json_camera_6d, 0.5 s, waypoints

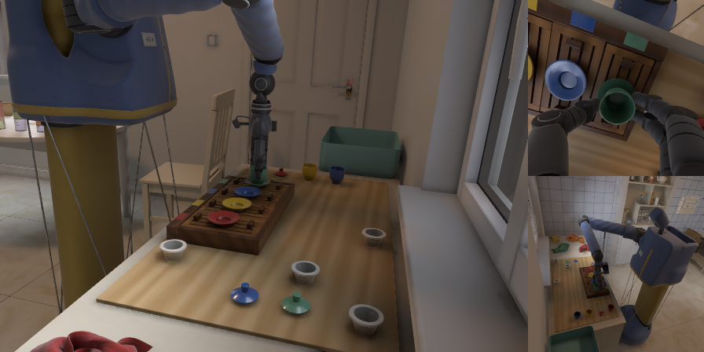R -17 -23 1304, -5 95 30, -1 -30 95, 47, tips 0 -35 176, 15 34 178, -15 35 178. Base. Camera 475, 4 -95 -30
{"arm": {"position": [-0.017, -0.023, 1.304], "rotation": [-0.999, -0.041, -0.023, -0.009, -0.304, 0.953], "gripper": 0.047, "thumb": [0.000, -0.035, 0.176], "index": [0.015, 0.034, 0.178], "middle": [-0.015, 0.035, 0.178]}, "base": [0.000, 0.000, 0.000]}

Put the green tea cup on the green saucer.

{"arm": {"position": [-0.018, -0.023, 1.304], "rotation": [-0.999, -0.040, -0.022, -0.009, -0.304, 0.953], "gripper": 0.053, "thumb": [0.000, -0.039, 0.176], "index": [0.015, 0.038, 0.178], "middle": [-0.015, 0.038, 0.178]}, "base": [0.000, 0.000, 0.000]}
